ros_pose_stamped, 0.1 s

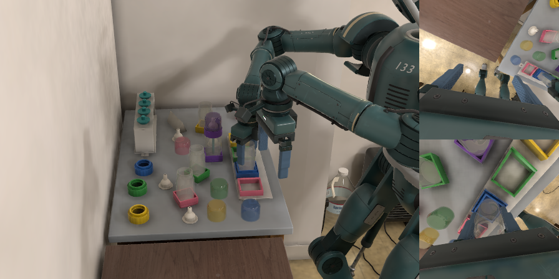R 410 -217 63, 0 0 -100, -82 -57 0, 50. L 485 145 291, 0 0 -100, 0 -100 0, 110. Base. Camera 910 1116 962, -24 -83 -51, -96 28 0
right_pose: {position: {x: 0.4103, y: -0.2174, z: 0.0628}, orientation: {x: 0.886, y: -0.463, z: 0.003, w: 0.001}}
right_gripper: {position: 0.0498}
left_pose: {position: {x: 0.4846, y: 0.1453, z: 0.2914}, orientation: {x: 1.000, y: 0.000, z: 0.001, w: 0.001}}
left_gripper: {position: 0.1100}
base: {forward: 0.0000, left: 0.0000, turn_left: 0.000}

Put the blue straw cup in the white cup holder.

right_pose: {position: {x: 0.4084, y: -0.2194, z: 0.0479}, orientation: {x: 0.887, y: -0.462, z: 0.002, w: 0.002}}
right_gripper: {position: 0.0400}
left_pose: {position: {x: 0.4860, y: 0.1444, z: 0.2908}, orientation: {x: 1.000, y: 0.000, z: 0.000, w: 0.000}}
base: {forward: -0.0003, left: -0.0001, turn_left: 0.000}
